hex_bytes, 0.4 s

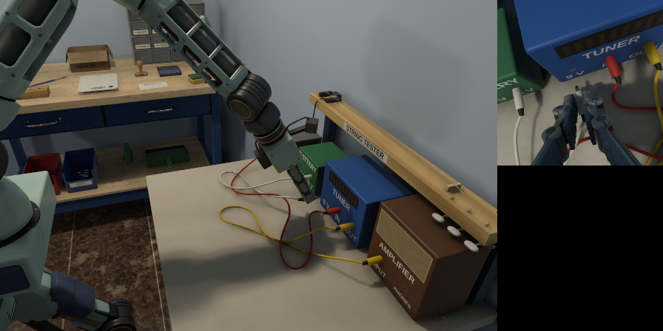R 137 504 693, 48 87 13, 25 0 -97, 10. Camera 1390, 0 53 85, 100 -1 0

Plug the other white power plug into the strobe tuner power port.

82C7FE81A8108017E8FFF
